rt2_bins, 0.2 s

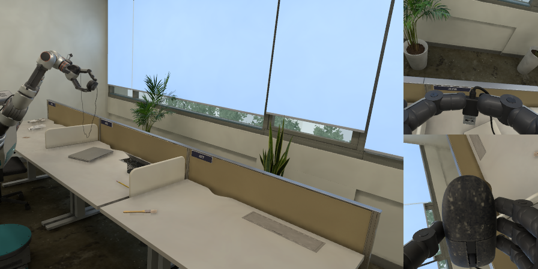R 647 -484 676, 81 -30 -50, -53 -1 -85, 49, tips 0 -34 144, 23 32 146, 0 33 146, -23 32 146. L 548 578 676, 81 29 -50, 41 -90 14, 8, tips 0 15 128, 23 -78 145, 0 -11 130, -23 -78 145. Base. Camera 667 -2303 861, 33 92 -24, 95 -32 7

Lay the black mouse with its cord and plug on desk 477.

0 128 128 128 128 128 128 185 128 128 128 128 128 128 128 128 128 128 128 128 128 128 128 128 128 128 255 128 128 128 128 128 128 128 128 128 128 128 128 128 128 128
